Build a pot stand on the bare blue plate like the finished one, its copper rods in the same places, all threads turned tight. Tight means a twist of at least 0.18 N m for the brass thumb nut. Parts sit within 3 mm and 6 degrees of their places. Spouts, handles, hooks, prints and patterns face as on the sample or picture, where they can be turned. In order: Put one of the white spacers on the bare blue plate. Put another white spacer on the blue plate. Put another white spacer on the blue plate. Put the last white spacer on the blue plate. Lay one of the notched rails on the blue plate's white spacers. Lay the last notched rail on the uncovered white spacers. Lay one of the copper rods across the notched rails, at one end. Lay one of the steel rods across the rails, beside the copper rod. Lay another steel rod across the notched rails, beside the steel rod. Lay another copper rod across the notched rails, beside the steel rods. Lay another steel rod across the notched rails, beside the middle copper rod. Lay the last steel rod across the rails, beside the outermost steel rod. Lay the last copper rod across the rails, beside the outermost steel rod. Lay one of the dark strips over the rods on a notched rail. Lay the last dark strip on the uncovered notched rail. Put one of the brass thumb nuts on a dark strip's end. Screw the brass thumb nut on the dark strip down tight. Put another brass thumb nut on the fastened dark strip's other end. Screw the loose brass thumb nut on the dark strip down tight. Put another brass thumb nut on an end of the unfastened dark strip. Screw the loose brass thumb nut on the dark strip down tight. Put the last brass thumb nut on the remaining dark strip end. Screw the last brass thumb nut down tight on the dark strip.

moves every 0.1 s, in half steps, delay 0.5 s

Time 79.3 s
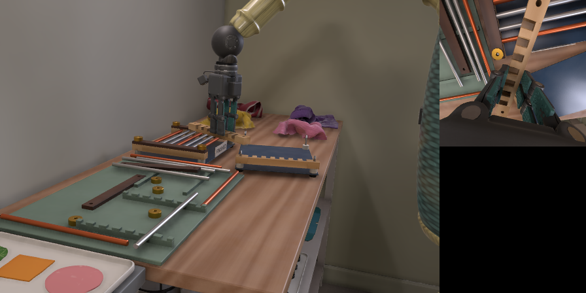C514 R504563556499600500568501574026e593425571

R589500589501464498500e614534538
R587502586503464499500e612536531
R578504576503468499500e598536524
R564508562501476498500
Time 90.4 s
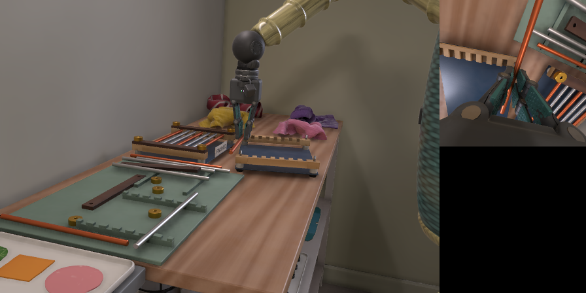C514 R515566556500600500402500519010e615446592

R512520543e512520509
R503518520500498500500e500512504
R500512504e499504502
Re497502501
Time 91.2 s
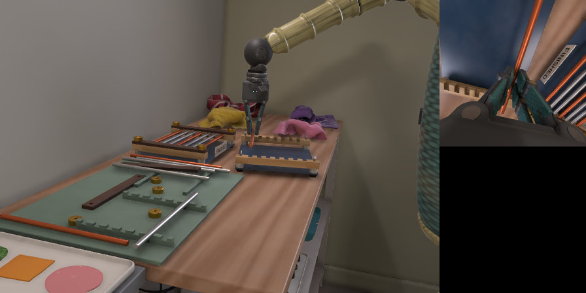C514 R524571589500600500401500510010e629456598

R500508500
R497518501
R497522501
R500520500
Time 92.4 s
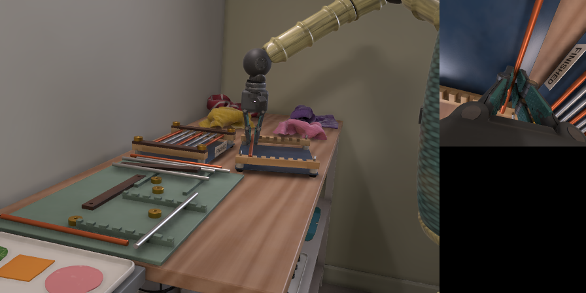C514 R524578589500600500401500510010e626458599

R501500498500500500503
R499488497
R499470497e515496499
R492452488500508500500e510486495
R480442469500520500500
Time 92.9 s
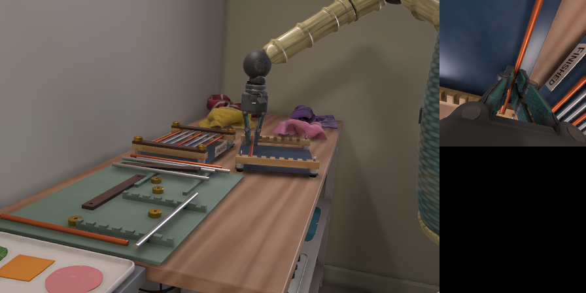C514 R523579589500600500401500510010e626458599

R461448445500536500503
R444470421500554500500e430456470
R434488407500564500500e409460464
R431496404500566500500e398462458
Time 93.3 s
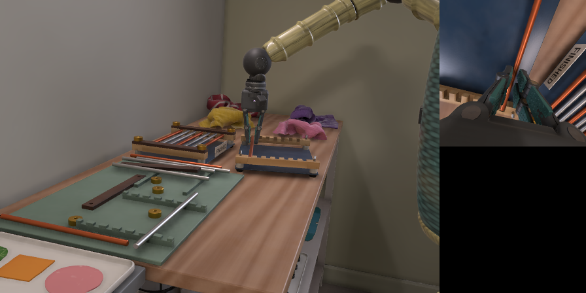C514 R523575589500600500401500511013e627456599

R430498401500568500500e397462451
R430498401498568499500e398464443
R430498401500568500500e400466437
R431498404499568502500
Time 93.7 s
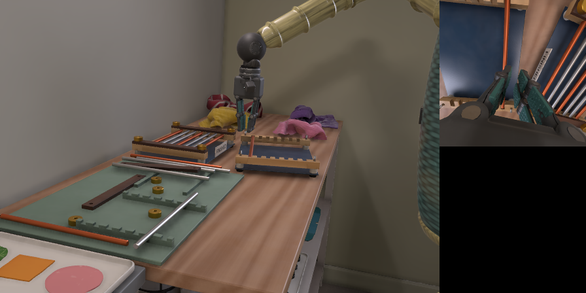C514 R514566575500600500409500542016e614447592

R431498404499568502500
R431500404499568502500e406474420
R432502402499566502500e411480418
R431506404499566502500e413484412
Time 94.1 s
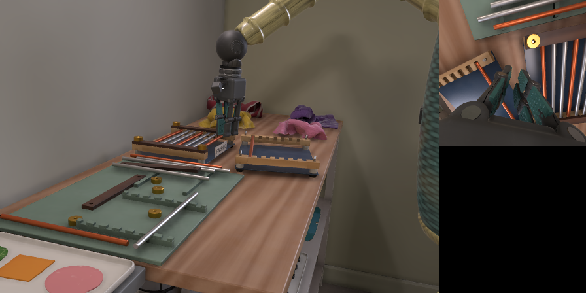C514 R499566554501600500442500581016e591438579

R441514418500558500500e421494419
R455528436500546500500
R472534462499528502500
R489528483499512502500
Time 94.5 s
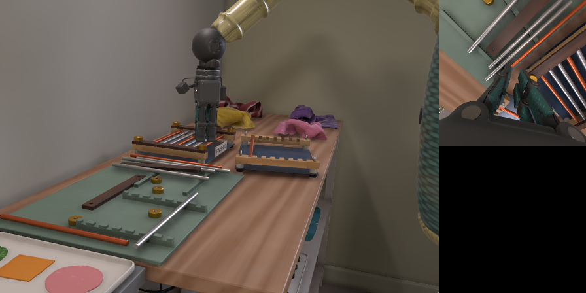C514 R484566532500600500490500599016e570432561

R498518495499504502500
R500508500
hold
R500500500
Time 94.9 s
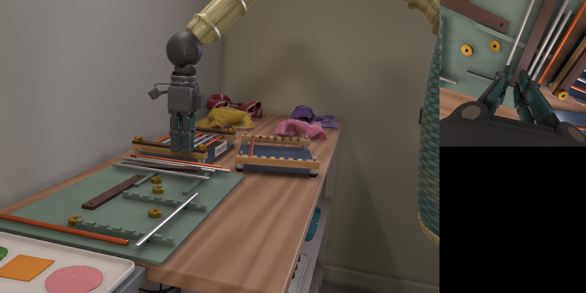C514 R473571515501600501529499596016e555432546

hold
R500500500
hold
R500506500
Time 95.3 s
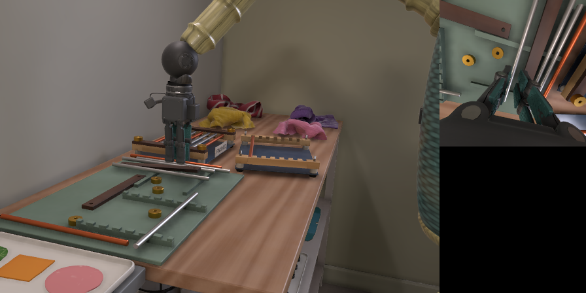C514 R472574514500600500532500595016e553433545

R500514500
R501522498
R501524498
R500524500
R500522500e493516506
R500518500
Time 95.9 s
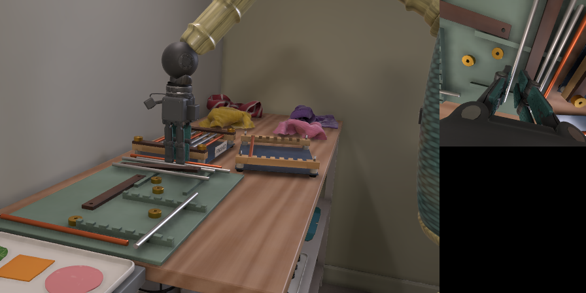C514 R472575514500600500532500595016e553434545

R500514500
R501510498
R501506498
hold
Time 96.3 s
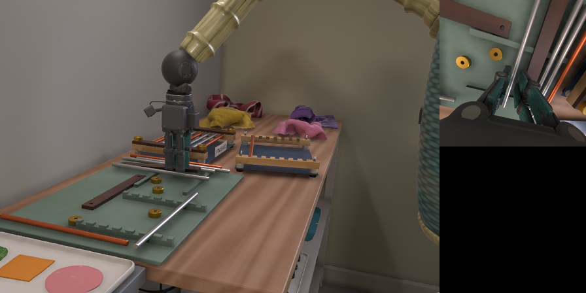C514 R472580514500600500532500595016e550437545

hold
hold
hold
R501500498500500500484
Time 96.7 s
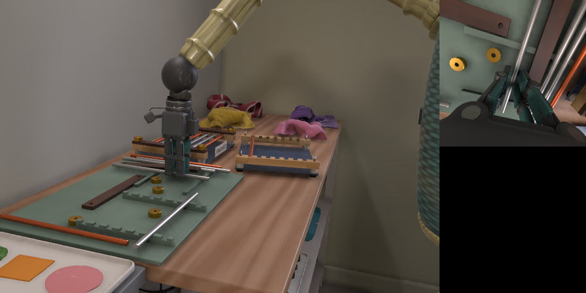C514 R472583514500600500532500595016e549439544

hold
R500500500
hold
R500488500
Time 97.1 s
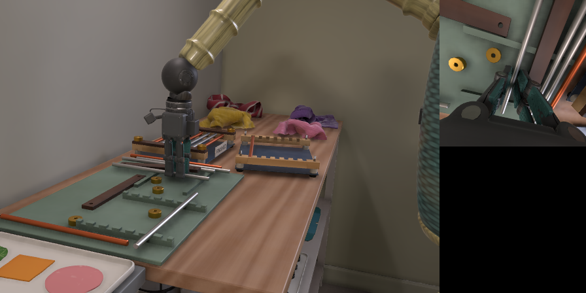C514 R472584514500600500532500595016e549439545

R500468500
R503444503500504500500
R512426509500508500500
R531430525500520500500e552450515
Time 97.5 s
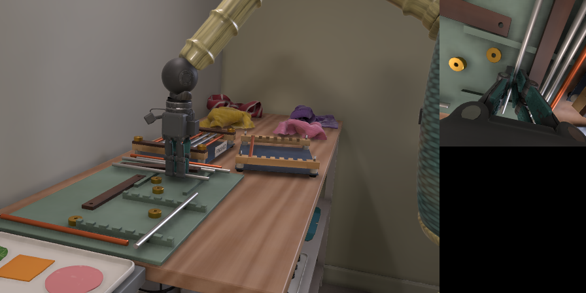C514 R472584514500600500532500595010e549439545

R557448547500538500500e563448519
R577470567499552502500e568448517
R587486575499558502500e565452514
R591494577500562500500e560456510
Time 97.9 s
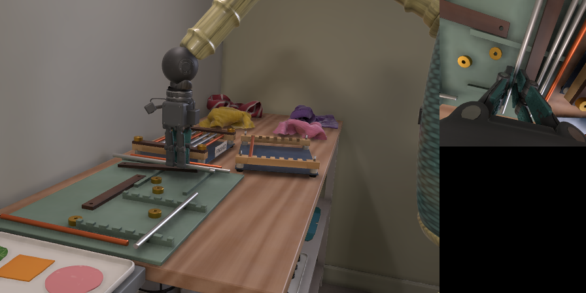C514 R473573515500600500535500594010e555432545

R592498579501564498500e555460506
R592498579501564498500e554462503
R591498581500562500500e552464503
R592500579502562501500e549468501
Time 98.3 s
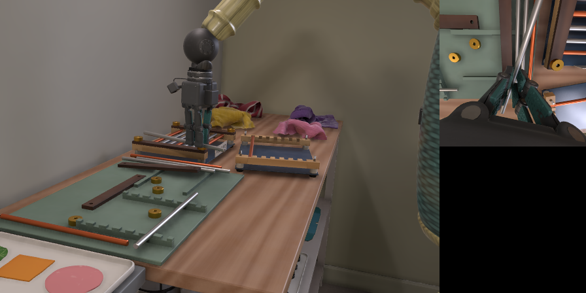C514 R486566526499600500562501579010e566423548

R589502576503560499500e544474502
R577510567501552498500
R560518552501540498500
R539522534503526499500
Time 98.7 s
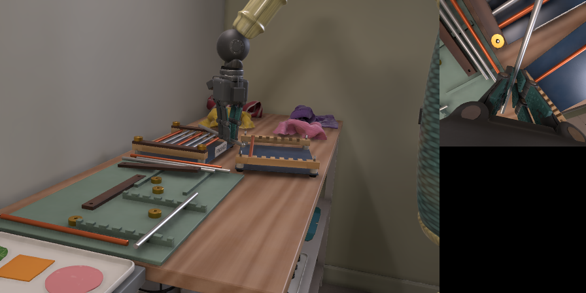C514 R508566546499600499594501535010e582413551

R518518515503514499500
R507512505
R500506500
hold
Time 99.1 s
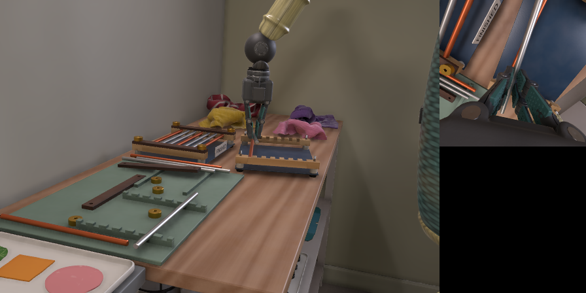C514 R525568561500600499600500496010e590409553

hold
hold
R501510498
R501522498
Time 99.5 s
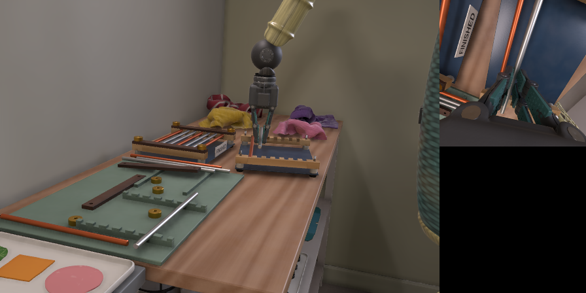C514 R527571563500600500599500490010e588410553

R499526497
R499522497
R501518498
R502514501
R500510500
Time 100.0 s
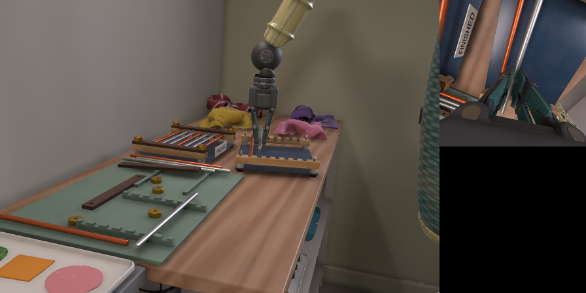C514 R528573563500600500599500490010e586412553

hold
R501500498
hold
R500500500
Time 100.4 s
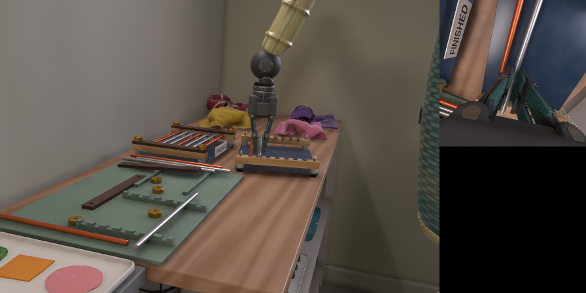C514 R527578563500600500600500490010e582414553

hold
hold
hold
R501500498500500500510
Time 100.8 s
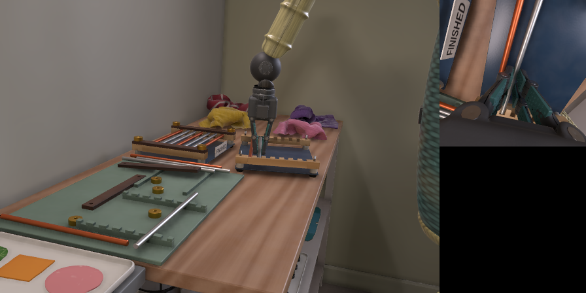C514 R528579563500600500600500490010e581414553

R500500500500500500503
R500490500e513496505
R498472499e527486502
R496454488
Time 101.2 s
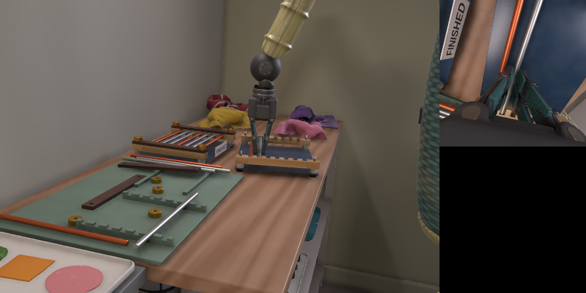C514 R527579563500600500599500490010e581415553

R488442470500502500500
R474448443500504500507
R462468418500504500500e475474446
R454486402500504500500e455482438
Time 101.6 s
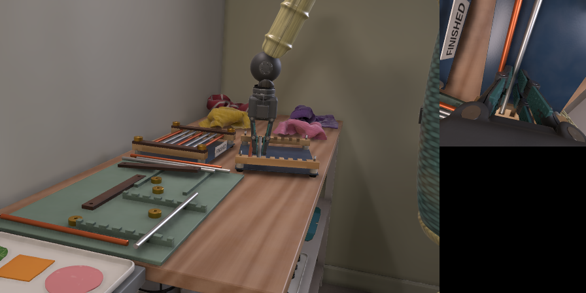C514 R527578563500600500599500490013e584413553

R450496394500504500500e445490430
R451498390498506499500e444494428
R451498390498506499500e446496428
R449498391499506502500e449498430
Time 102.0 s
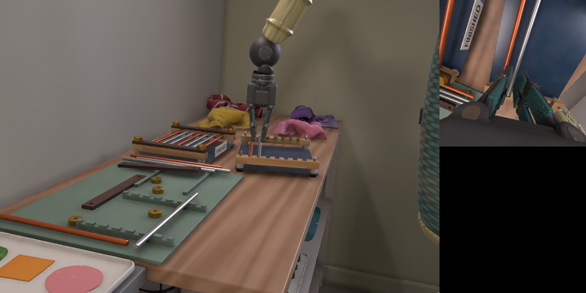C514 R524567554500600500599500488020e584406544

R449500391499504502500e454502429
R451500392498504499500e456504428
R451500392498506499500e459506427
R449500391499506502500e461506428
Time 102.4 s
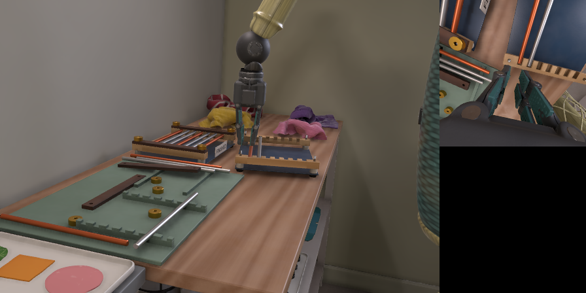C514 R513566531500600500599500484020e572404527

R451500392499506502500
R451498392
R451500392497504501500
R448500393497506501500e471516436
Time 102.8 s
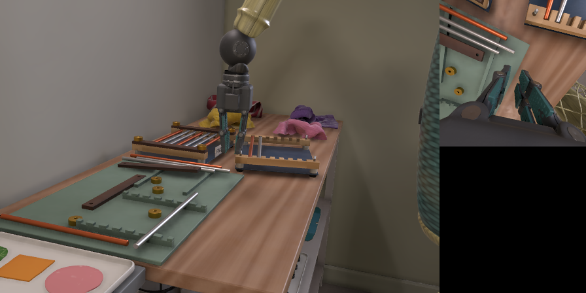C514 R503566507501600501598499480020e562405510

R451500392500506500500e472522455
R451500392500506500500e470528478
R452500394497506501500e467534498
R451502396497504501500e462540505
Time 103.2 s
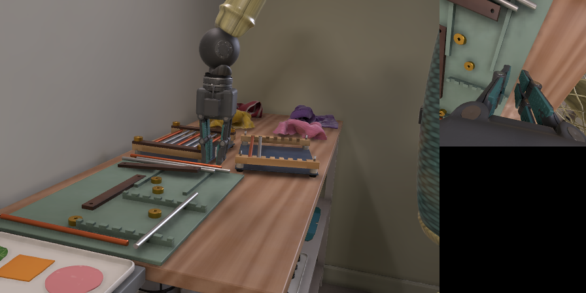C514 R492566483500600501597500477020e554407492

R454508400499504502500e458546497
R460518413499504502500e457550501
R472530438e459550506
R483532466498502499500e471540504
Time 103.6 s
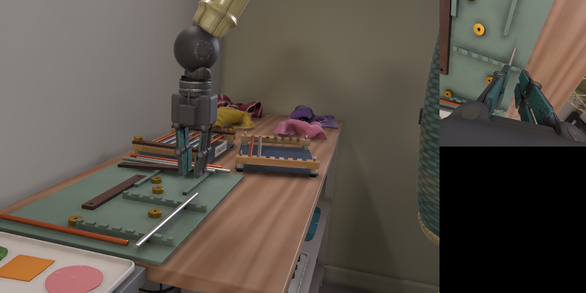C514 R481566459501600501596500472020e547413485

R492524486e481526506
R500514496e491516514
R501508498499500502500e494510517
Re497506514
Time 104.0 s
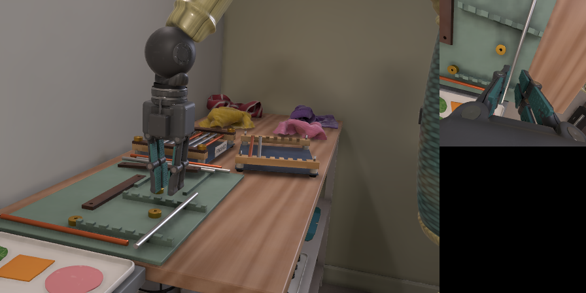C514 R472569438500600501595500469020e538423484

hold
hold
hold
R503510499
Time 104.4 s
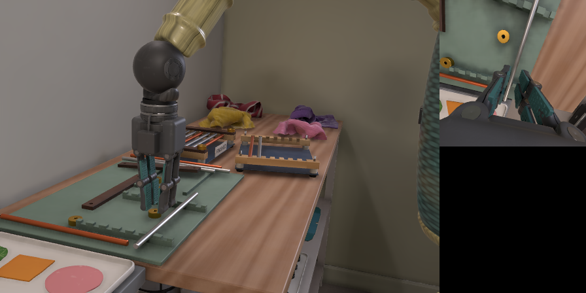C514 R471574435501600500595500468020e535428486

R504524500
R504534501
R502536501e484522496
R500528500
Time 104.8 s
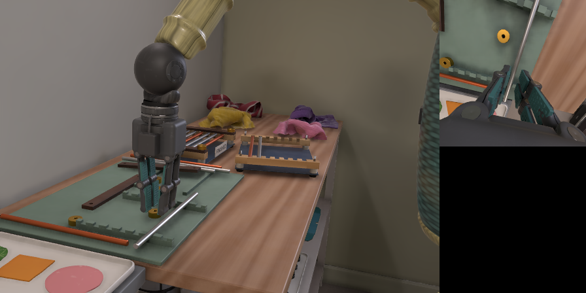C514 R471574435500600500595500468020e535428487

R500518500
R501510498
hold
hold
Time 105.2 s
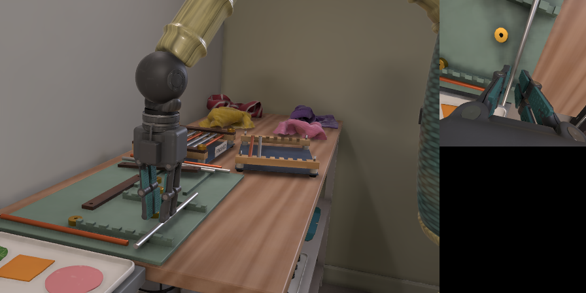C514 R471579435500600500595500468020e532432486

R499500502
hold
hold
R500500500500500500480
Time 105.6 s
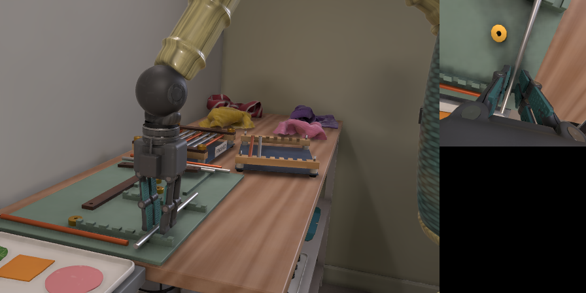C514 R471583435500600500595500468020e531433485

hold
hold
hold
R500496500
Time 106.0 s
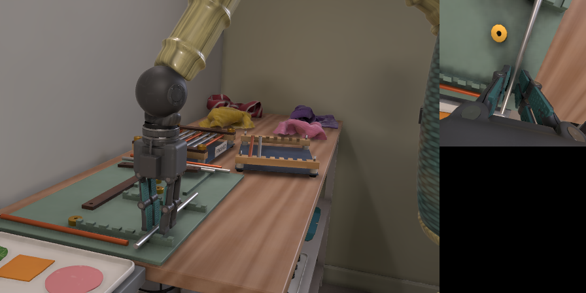C514 R471583435500600500595500468020e531433485

R500478500
R502456501
R507436509e530462524
R514426525500498500500e537454537
R528440557500496500500e542454554
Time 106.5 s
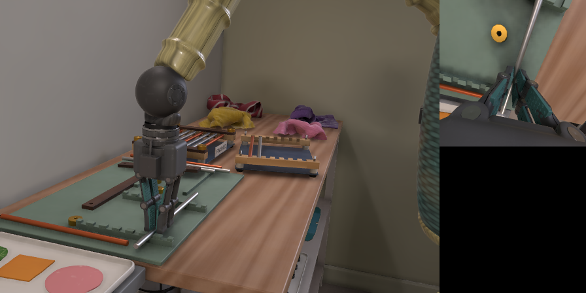C514 R471583435500600500595500468010e531433485

R541460584501496498500e543458567
R550482600501496498500e543468574
R553494609501494498500e544474576
R556500608501494498500e545478574
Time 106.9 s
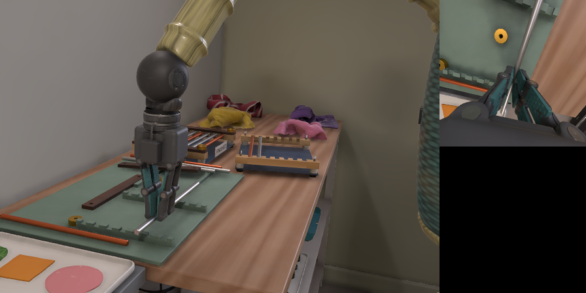C514 R472573436500600500595500469010e537425490

R555498610503496499500e545478573
R555498610503496499500e548482571
R556498608503494499500e552486573
R556498608503494499500e556488574
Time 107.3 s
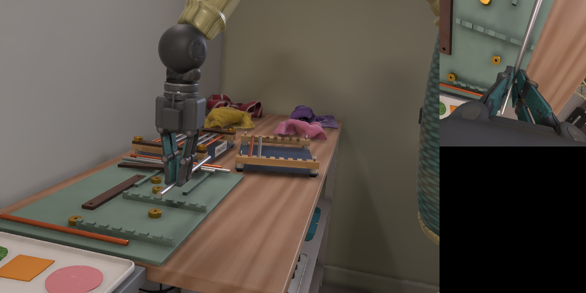C514 R481566455500600499596500472010e547418506

R555498610501496498500e558490573
R555500610501496498500e561492572
R555500610503494499500e563496571
R553498609502494501500e568498570
